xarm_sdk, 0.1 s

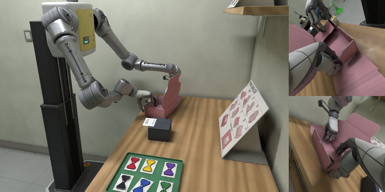R 457 61 864, 26 15 -95, 85 43 30, 71, tips 12 8 134, 25 94 136, 7 95 135, -10 44 71. L 582 232 818, 17 5 -98, 34 93 11, 0, tips 17 -43 133, 23 -56 133, 6 -56 132, -11 -55 130. Base. Camera 667 -1251 1430, -17 92 -35, 98 18 -1
right.set_servo_cartesian([457.3, 60.6, 863.6, 162.4, -1.0, 117.3])
right.set_gripper_position(581)
right.move_thumb(11.5, 7.7, 134.1)
right.move_index(25.5, 94.3, 135.6)
right.move_middle(7.1, 95.3, 135.2)
right.move_ring(-10.3, 43.6, 70.9)
left.set_servo_cartesian([582.4, 232.0, 818.1, 173.9, 7.9, 159.0])
left.set_gripper_position(0)
left.move_thumb(17.4, -42.9, 132.7)
left.move_index(23.5, -56.2, 133.0)
left.move_middle(6.4, -56.4, 132.4)
left.move_ring(-11.3, -55.0, 130.5)
base.move(0.0, 0.0, 0.0)

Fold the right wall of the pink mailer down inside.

right.set_servo_cartesian([459.3, 62.3, 862.2, 162.5, -1.0, 117.3])
right.set_gripper_position(560)
right.move_thumb(11.9, 7.7, 134.1)
right.move_index(25.4, 93.7, 135.6)
right.move_middle(6.9, 89.9, 135.2)
right.move_ring(-10.3, 43.8, 70.2)
left.set_servo_cartesian([584.6, 233.6, 816.1, 174.0, 7.8, 158.9])
left.move_thumb(20.6, -70.7, 119.4)
left.move_index(21.7, -43.3, 127.7)
left.move_middle(5.5, -52.9, 130.4)
left.move_ring(-11.2, -52.5, 129.4)
